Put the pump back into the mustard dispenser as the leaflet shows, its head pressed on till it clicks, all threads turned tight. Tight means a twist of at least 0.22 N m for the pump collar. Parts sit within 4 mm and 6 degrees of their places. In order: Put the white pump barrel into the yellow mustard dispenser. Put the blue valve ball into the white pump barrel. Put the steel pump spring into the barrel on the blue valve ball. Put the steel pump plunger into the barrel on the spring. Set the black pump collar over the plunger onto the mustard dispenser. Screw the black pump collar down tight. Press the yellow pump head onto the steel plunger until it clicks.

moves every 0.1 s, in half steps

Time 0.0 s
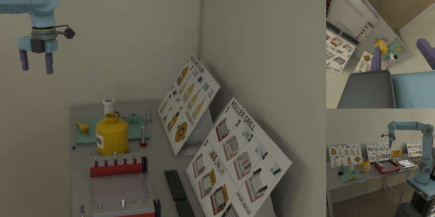C523 R423602545500600500407500538072e382548475

hold
B504500500
B515500500
B529500500
B542500500
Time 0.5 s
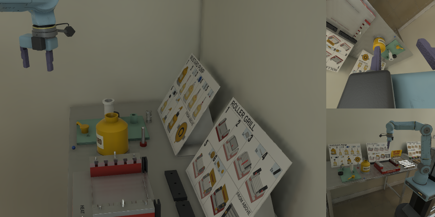C523 R422602553500600500407500538072e380548481

B550500500
B556500500
B558500500
B555500500
B547500500
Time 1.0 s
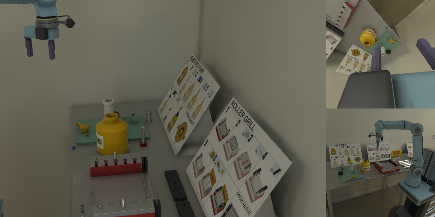C523 R416602583500600500407501538072e375548510

B536500500
B524500500
hold
hold
hold
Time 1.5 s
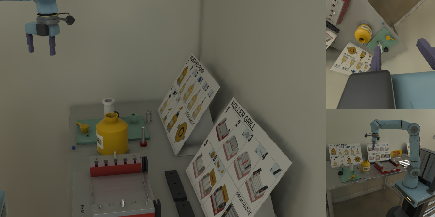C523 R415601591500600500407500538072e373548521

hold
hold
hold
hold
R505508509501490498488
R510516517502476496500
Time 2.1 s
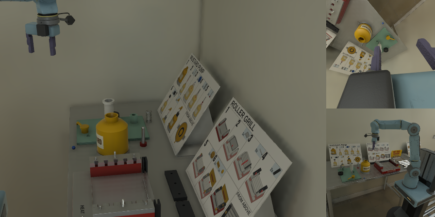C523 R415602592501600500406501535072e373548522

R516526529502462496500
R521532538504450495500
R523538541505444494500
R523538543504442491500
R523538543502442490500
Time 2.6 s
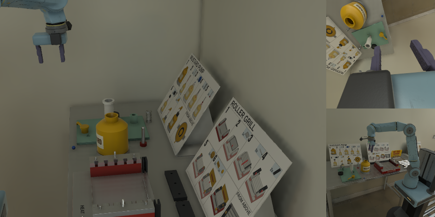C523 R421611602506600505401506489060e377551530

R523538543502442490500
R523538543500442489500
R524538544500442489500
R524540544500442489500
R525540542499442487500
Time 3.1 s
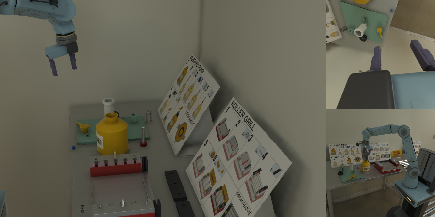C523 R427622614511599510423515438060e382555539

R523538543499442487500
R523538543498442486500
R525538542498444486500
R523538543496444485500e532524527
R523538541496444485500
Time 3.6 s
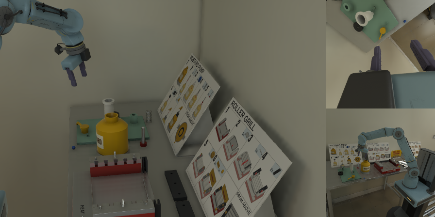C523 R434633626518597515470520407060e389561548

R525536542496444485500
R523538543494444484500
R522538545493444482500
R525538542493444482500
R523538541493444482500
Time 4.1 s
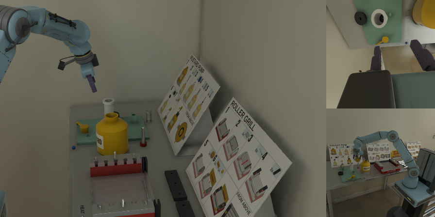C523 R441643637523595520526514404060e397570556

R523538541493448482500
R520534539493450482500
R518528532494460484500
R513518521496474489500
R506510511498486495500
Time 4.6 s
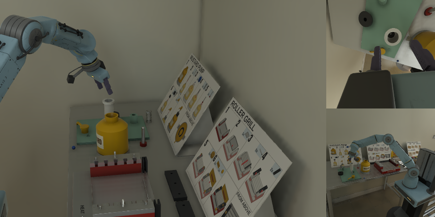C523 R446651647528593524563501423060e402578563

R503504503499494497500
hold
hold
hold
R503512499
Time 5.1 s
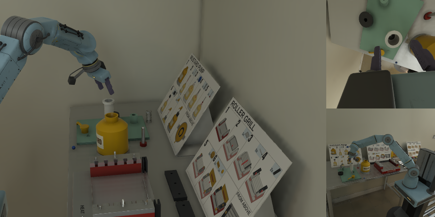C523 R446652647528593525566500424060e402579563

R507528499
R512540499
R512542499501502498500
R509538500
R505528502498500499500
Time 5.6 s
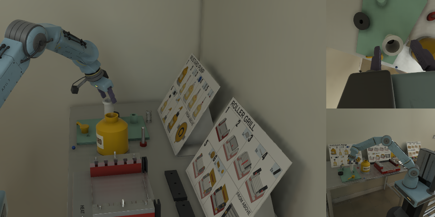C523 R449662647529592525565500424060e404582565

R504516500
R503508499500500500460
R503502499500500500460
R503500499500500500460
R501500498500500500460
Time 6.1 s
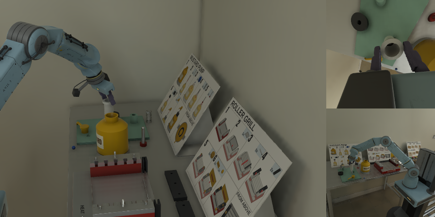C523 R450664647529593524565499424045e405583566

R501500498500500500490
R500500500500500500490
R499500502500500500490
hold
R500500500
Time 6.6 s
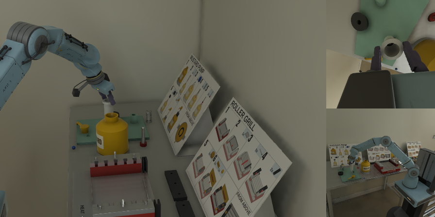C523 R449664647529593524565499424045e405583566

hold
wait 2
R500480500
R501456498e501484483
R500428489
R502410481
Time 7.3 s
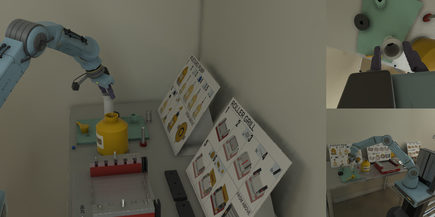C523 R450655646529593524565499424045e405580563

R504402471
R509404460
R510416443
R512430429
R517442413
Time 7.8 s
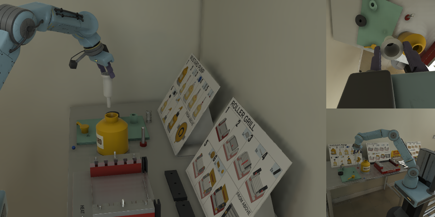C523 R452631632529592524565499424045e401567549

R517456407
R517468403
R518478405
R515496426e493476447
R509510449
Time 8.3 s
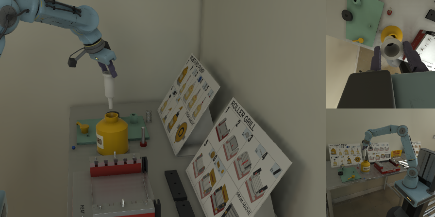C523 R456623608529593524565499424045e397556530

R504510476
R501504492
hold
hold
hold
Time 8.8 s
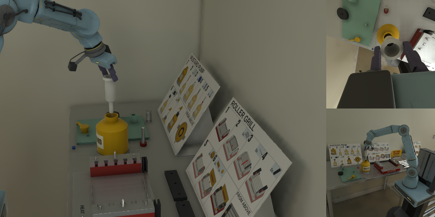C523 R457625604529593524565499424045e397555528

R499514502
R501534503
R502554501
R500562500
R500550500
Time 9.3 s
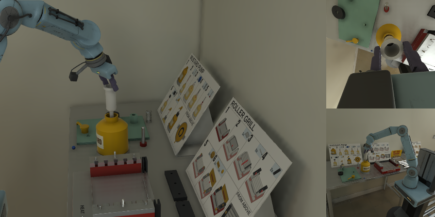C523 R457635605529593524565499424045e399557531

R500532500
R501520498
R500516500
hold
R500502500
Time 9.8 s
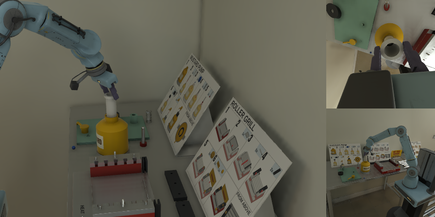C523 R457641605529593524565499424045e400558532

hold
hold
R498512499
R498524499
R500528500
R500528500
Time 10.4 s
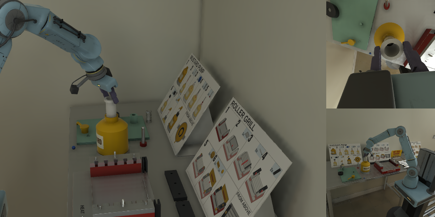C523 R457645605529593524565499424045e401559534

R500534500
R500540500
R501542498
R500538500
R500530500
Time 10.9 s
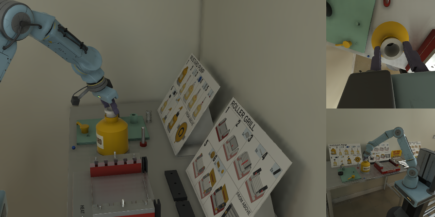C523 R457656605529593524565499424045e404562538

R500516500
hold
R500502500
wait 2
R500502500500500500510
hold
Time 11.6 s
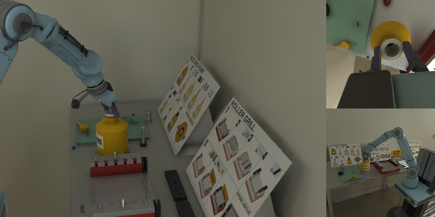C523 R457658605529593524565499424048e404562538

hold
hold
R496494500
R491480500
R476462505499500502500
